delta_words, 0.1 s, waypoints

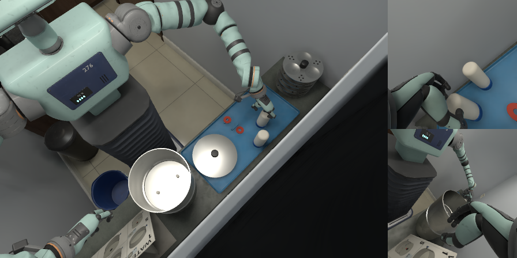R -295 610 -28, 0 100 0, 60 0 80, 24, tips 13 21 104, 18 58 105, 3 58 106. L 230 853 394, 2 100 0, -80 2 60, 30, tips 13 -9 92, 13 -68 91, 5 -37 63. Base. Camera 989, -7 93 36, 100 7 0

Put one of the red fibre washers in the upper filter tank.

R right 0 cw 1 close 1t501500500i500500500m500500500 L left 20 down 10 cw 18 close 1t500501500i500501500m500500500 B500500500
